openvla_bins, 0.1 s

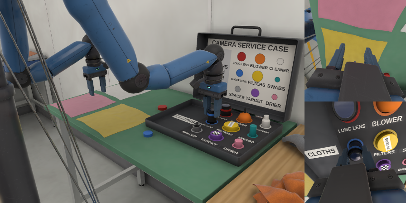R 230 41 1055, 6 93 36, 67 23 -70, 35. L -251 -48 1263, 6 93 36, 74 -28 61, 51. Base. Camera 498, -6 -93 -36

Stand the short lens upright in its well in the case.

128 129 128 128 128 128 0 128 128 128 128 128 128 138 128 128 128
